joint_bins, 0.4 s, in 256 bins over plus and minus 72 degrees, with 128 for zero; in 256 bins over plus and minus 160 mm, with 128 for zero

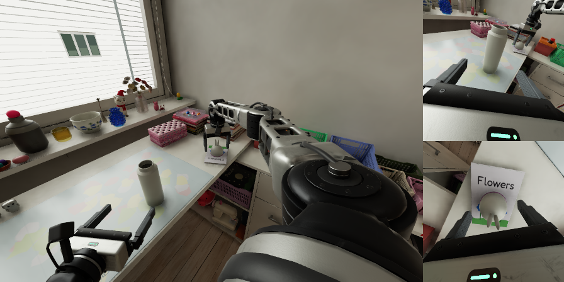R joints 76 62 -83 35 -89 82 -166, 450 -623 45, 0 0 -100, 66 75 0, 101. L joints 15 3 -46 109 -152 39 -12, 412 -157 110, 49 -85 -21, -87 -50 0, 110. Torso joints 326. Camera 92 -74 473, 50 -70 -51, -82 -58 0

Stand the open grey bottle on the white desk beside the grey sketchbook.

146 133 130 139 121 144 143 254 128 128 128 128 128 128 128 254 128
